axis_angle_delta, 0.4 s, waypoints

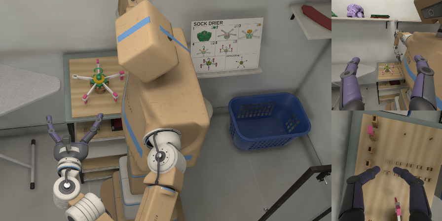R -66 -582 144, -36 -5 -93, -14 99 0, 30, tips 0 -24 146, 0 23 146. L 275 126 672, -12 -99 -7, -99 12 6, 126, tips 0 75 146, 0 -74 147. Base. Camera 203 727 1567, -18 -54 -82, -98 19 9

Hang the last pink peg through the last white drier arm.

right position: -11.5 -7.6 -3.6; rotation: 0.00 0.36 -0.93 7.8; gripper: 3.0; thumb: 0.0 -0.1 0.0; index: 0.0 0.1 0.0
left position: 0.0 -0.1 0.0; rotation: -0.37 -0.93 0.04 0.1
base: 0.0 0.0 0.0
